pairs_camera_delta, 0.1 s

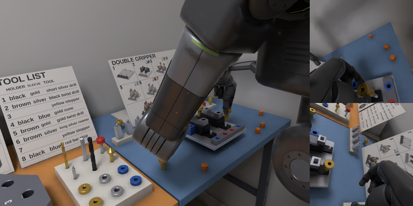R 202 -78 950, 5 93 36, -97 12 -20, 21, tips 15 22 124, 15 73 125, 6 44 74, -10 40 66, -22 39 60. L 252 19 783, 4 94 35, -51 32 -80, 12, tips 16 -29 125, 16 -66 126, 7 -45 63, -10 -42 56, -22 -42 51. Base. Camera 425, -4 -93 -36

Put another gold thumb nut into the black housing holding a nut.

R: position x=+0 y=+0 z=+0 grip=-1 thumb thumb_x=+0 thumb_y=+0 thumb_z=+0 index index_x=+0 index_y=+0 index_z=+0 middle middle_x=+0 middle_y=+0 middle_z=+0 ring ring_x=+0 ring_y=+0 ring_z=+0 little little_x=+0 little_y=+0 little_z=+0 | L: position x=+0 y=+4 z=+1 rotation rx=+0.2 ry=+0.0 rz=-0.1 grip=-12 thumb thumb_x=+1 thumb_y=-18 thumb_z=-5 index index_x=+2 index_y=+16 index_z=-5 middle middle_x=+0 middle_y=+0 middle_z=+0 ring ring_x=+0 ring_y=+0 ring_z=+1 little little_x=+0 little_y=+0 little_z=+0 | base forward=+0 left=+0 turn_left=+0.0
